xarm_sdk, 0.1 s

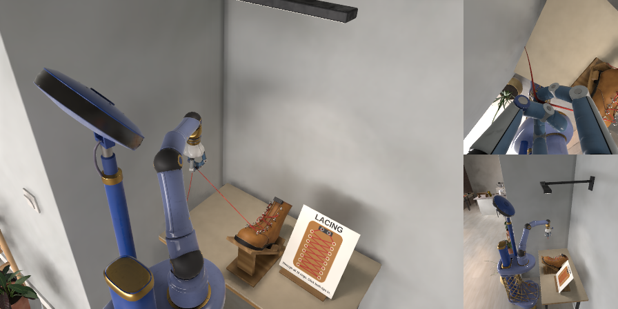R 448 322 1147, 1 0 -100, 0 -100 0, 10, tips 0 27 98, 5 0 131, -6 0 132. Base. Camera -517 -618 2174, 65 50 -57, 62 -79 2
arm.set_servo_cartesian([447.8, 321.8, 1147.1, 180.0, -0.4, 0.0])
arm.set_gripper_position(57)
arm.move_thumb(0.0, 27.2, 98.2)
arm.move_index(5.1, -0.1, 131.3)
arm.move_middle(-6.1, 0.5, 131.7)
base.move(0.0, 0.0, 0.0)

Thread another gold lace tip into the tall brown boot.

arm.set_servo_cartesian([445.6, 326.1, 1175.1, 180.6, -0.7, 0.0])
arm.set_gripper_position(0)
arm.move_thumb(0.0, 28.2, 99.8)
arm.move_index(-1.7, -0.8, 127.3)
arm.move_middle(0.7, 0.3, 128.1)
